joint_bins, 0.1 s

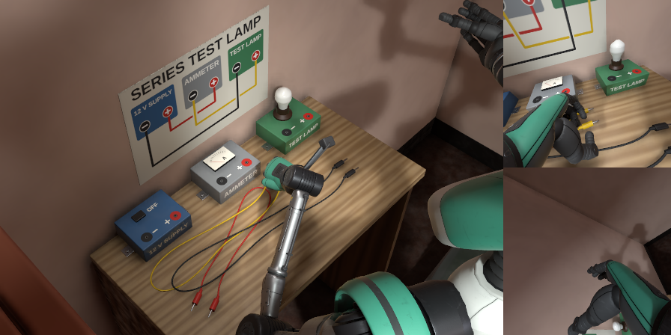R joints 116 56 -66 129 -140 90 -3, 514 -148 503, 86 50 12, 51 -80 -32, 96, tips 15 -12 123, 21 106 124, 4 106 125, -13 107 122, -28 104 102. L joints 37 26 -28 111 14 -84 72, 586 135 42, 22 -38 -90, -86 -51 0, 15, tips 17 -25 106, 18 -66 107, 6 -44 74, -10 -40 66, -21 -39 59. Torso joints 218. Base. Camera -260 510 1153, 62 -20 -76, -32 -95 -1

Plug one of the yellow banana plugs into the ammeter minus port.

128 128 128 128 128 128 128 255 128 128 128 128 128 128 128 128 128 128 128 128 128 128 128 127 128 128 128 127 129 128 28 128 128 127 128 130 127 127 128 127 128 128 128 128 128 128 128 128 128 128
